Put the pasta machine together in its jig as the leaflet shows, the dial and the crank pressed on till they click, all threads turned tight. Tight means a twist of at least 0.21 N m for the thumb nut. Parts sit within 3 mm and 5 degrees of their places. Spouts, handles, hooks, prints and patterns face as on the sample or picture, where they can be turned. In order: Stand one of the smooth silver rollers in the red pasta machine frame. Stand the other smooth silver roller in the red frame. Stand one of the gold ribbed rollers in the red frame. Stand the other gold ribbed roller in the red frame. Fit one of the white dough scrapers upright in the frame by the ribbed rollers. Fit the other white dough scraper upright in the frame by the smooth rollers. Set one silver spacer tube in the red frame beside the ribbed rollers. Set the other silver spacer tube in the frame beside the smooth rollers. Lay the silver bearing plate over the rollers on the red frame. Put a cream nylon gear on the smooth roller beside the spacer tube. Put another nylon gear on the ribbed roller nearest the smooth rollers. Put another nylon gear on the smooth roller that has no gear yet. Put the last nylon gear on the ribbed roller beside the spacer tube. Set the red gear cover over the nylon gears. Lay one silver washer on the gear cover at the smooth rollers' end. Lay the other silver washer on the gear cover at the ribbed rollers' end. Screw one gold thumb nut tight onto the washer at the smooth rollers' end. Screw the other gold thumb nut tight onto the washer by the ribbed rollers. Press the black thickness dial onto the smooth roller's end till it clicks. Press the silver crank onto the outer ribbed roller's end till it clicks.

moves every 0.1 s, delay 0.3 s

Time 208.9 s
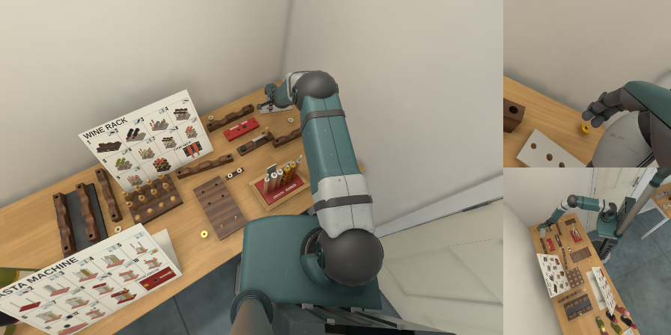C564 R519705438498598520487479597075t515502625i523592626m506591625e535592343 E504564

R458494459495491499500t500500499m500499500
R458494458495491499500t500504500i500499500m500498500
R459494457496491499500t500499500m500501500
R459494457496491499500
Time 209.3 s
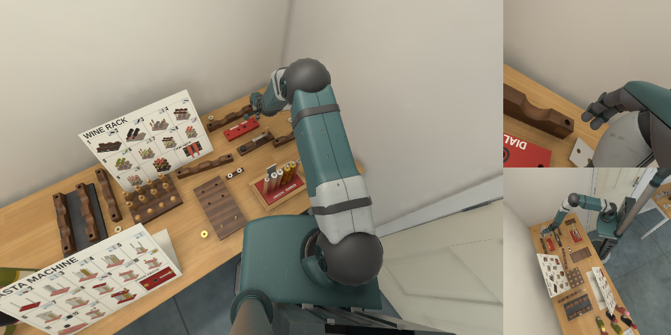C564 R502703421497599515476485596069t515505625i523590626m506589625e526582339 E504564

R459494457496491499500m500501500
R460494456496491499500
R461495455496490499500
R461494455496490498500
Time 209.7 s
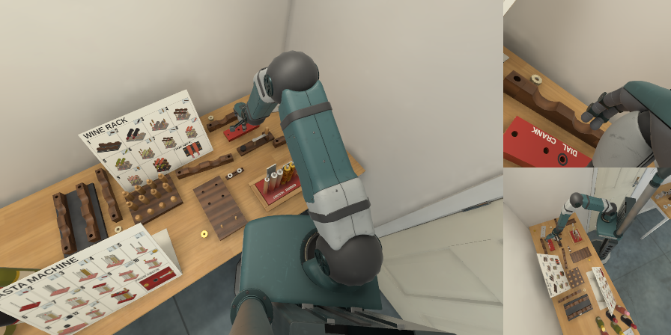C564 R485700404497600509463490592070t515505625i523589626m506589625e517574333 E504564

R461494455496489498500
R463495455497489498500
R465495458497490499500
R471496465497492499500
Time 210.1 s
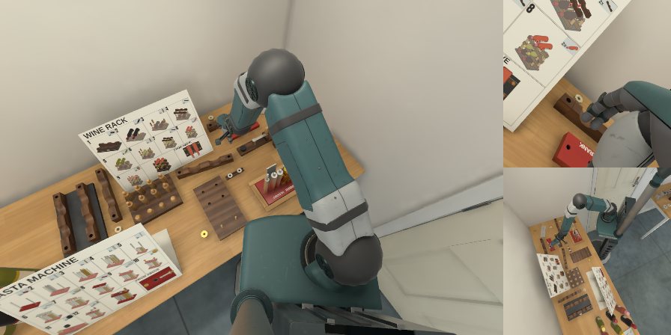C564 R470698385498600504450496586070t515504625i523589626m506589625e509568325 E504564

R478497475498494499500
R488499486
R495499495
hold
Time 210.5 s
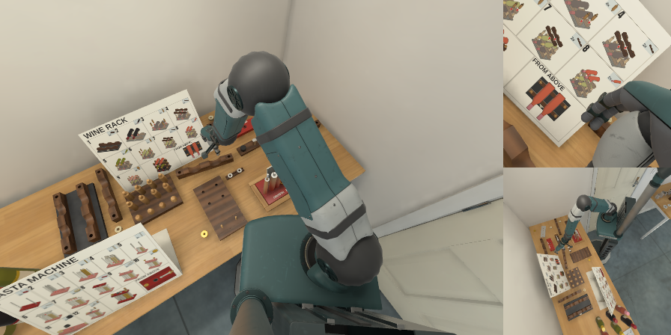C564 R459696371500600501440499580070t515504625i523589626m506589625e503565319 E504564

hold
hold
B493500495
B481500487
R500499498500500500500 B466501478
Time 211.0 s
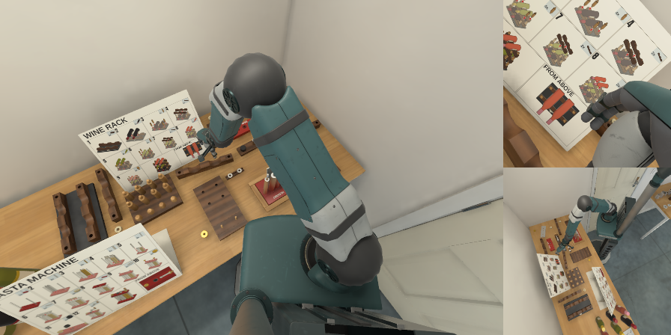C564 R457696370500600500439500579070t515504625i523589626m506589625e502565318 E504564

R501498497 B453501471
B444502466
B438502462
B435502459
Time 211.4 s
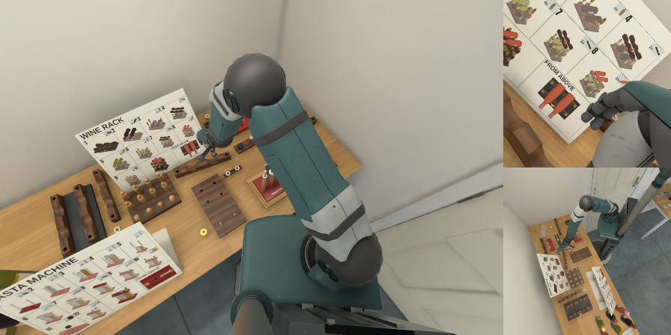C564 R457696369500600500439500579070t515504625i523589626m506589625e502565315 E504564

R501500500 B435502459
B440502461
B448502466
B459501473
